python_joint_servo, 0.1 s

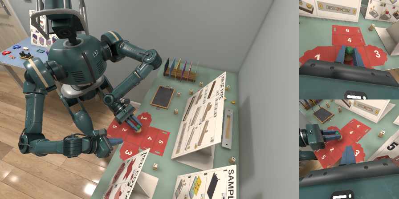R joints 49 33 -33 93 -89 81 -43, 517 -94 889, 10 78 -62, 99 -13 1, 0. L joints 100 7 -123 116 -144 96 133, 477 41 822, 85 18 -50, 22 -98 1, 23. Torso joints 271. Base. Camera 882 -231 1551, -51 45 -73, 67 75 -1
right.servo_j([0.858, 0.583, -0.571, 1.631, -1.554, 1.408, -0.748])
right.gripper.move(0.000)
left.servo_j([1.738, 0.121, -2.138, 2.019, -2.518, 1.670, 2.320])
left.gripper.move(0.023)
torso.move(0.271)
base.move(0.000, 0.000, 0.000)

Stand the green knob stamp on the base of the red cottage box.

left.gripper.move(0.046)
